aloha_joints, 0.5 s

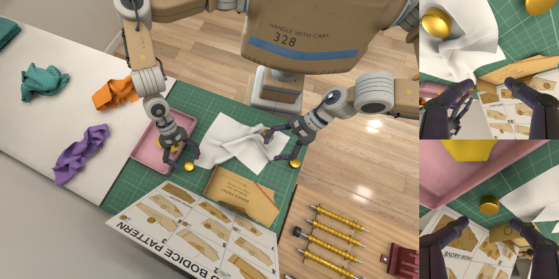R joints 112 51 -122 90 -40 11 4, 542 -312 837, 41 34 -85, -64 76 0, 62, tips 0 -39 146, 0 39 147. L joints 90 14 -81 106 -66 -25 32, 444 -29 876, 41 -50 -77, 78 63 0, 46, tips 0 32 146, 0 -31 146. Torso joints 384. Base. Camera 674 -141 1522, -32 -15 -94, -24 97 -7
[1.578, 0.247, -1.406, 1.845, -1.158, -0.444, 0.566, 0.37, 0.000, 0.032, 0.146, 0.000, -0.031, 0.146, 1.959, 0.882, -2.121, 1.572, -0.704, 0.186, 0.074, 0.49, 0.000, -0.039, 0.146, 0.000, 0.039, 0.147, 0.384, 0.000, 0.000, 0.000]

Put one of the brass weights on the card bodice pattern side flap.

[1.545, 0.427, -1.385, 1.695, -1.059, -0.303, 0.270, 0.37, 0.000, 0.032, 0.146, 0.000, -0.031, 0.146, 1.960, 0.887, -2.121, 1.573, -0.703, 0.188, 0.067, 0.49, 0.000, -0.039, 0.146, 0.000, 0.039, 0.147, 0.384, 0.000, 0.000, 0.000]
